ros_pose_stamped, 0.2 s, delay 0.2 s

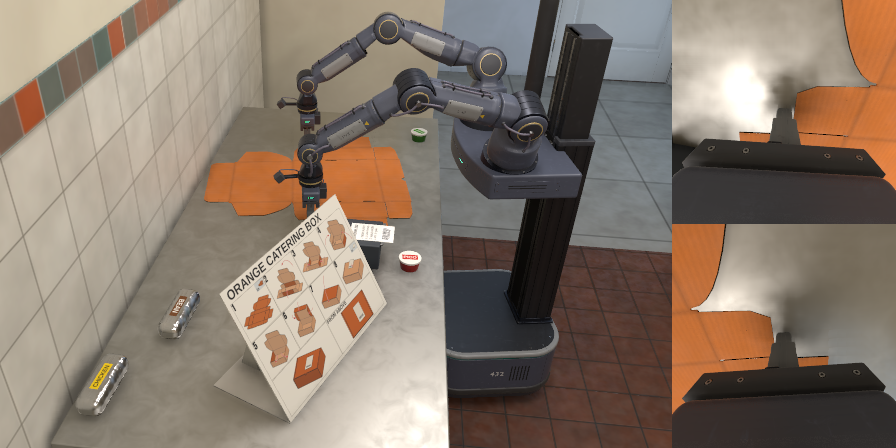R 638 -249 12, 0 0 -100, -1 -100 0, 0. L 642 235 12, 0 0 -100, -1 -100 0, 0. Base. Camera 690 1823 1046, -6 -83 -55, -100 6 2
right_pose: {position: {x: 0.6377, y: -0.2493, z: 0.0120}, orientation: {x: -1.000, y: 0.007, z: -0.001, w: 0.001}}
right_gripper: {position: 0.0000}
left_pose: {position: {x: 0.6425, y: 0.2349, z: 0.0120}, orientation: {x: 1.000, y: -0.005, z: 0.002, w: 0.001}}
left_gripper: {position: 0.0000}
base: {forward: 0.0000, left: 0.0000, turn_left: 0.000}

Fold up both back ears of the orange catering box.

right_pose: {position: {x: 0.6373, y: -0.2425, z: 0.0105}, orientation: {x: -1.000, y: 0.007, z: 0.000, w: 0.001}}
left_pose: {position: {x: 0.6431, y: 0.2288, z: 0.0100}, orientation: {x: 1.000, y: -0.005, z: 0.001, w: 0.001}}
base: {forward: 0.0000, left: 0.0001, turn_left: 0.000}
